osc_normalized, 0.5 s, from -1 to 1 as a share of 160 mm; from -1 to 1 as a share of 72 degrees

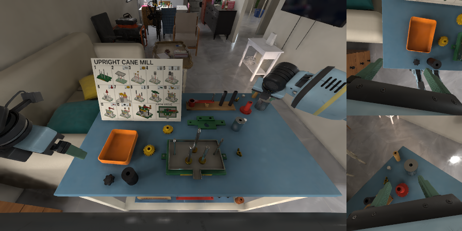R 662 -437 127, 51 -38 -77, -61 -79 -1, 71. L 342 311 185, 16 -2 -99, -18 -98 -1, 110. Base. Head 0 48. Camera 184 0 509, 67 0 -74, 0 -100 0

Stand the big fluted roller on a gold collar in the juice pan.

[0.244, -0.384, -0.122, 0.003, -0.001, -0.096, -0.29, 0.000, 0.000, 0.000, 0.000, 0.000, 0.000, -1.00, 0.000, 0.000, 0.000, 0.000, 0.000]
